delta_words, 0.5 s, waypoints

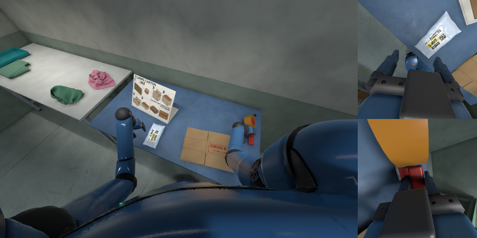R 580 858 436, 76 65 10, 65 -72 -24, 38. L -282 704 379, -2 99 12, 98 0 21, 94. Base. Head -12 56. Camera 895, 0 83 56, 100 0 0

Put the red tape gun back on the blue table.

R left 8 down 4 away 3 tipnear 4 ccw 1 tipright 10 open 15 L right 0 B500500500
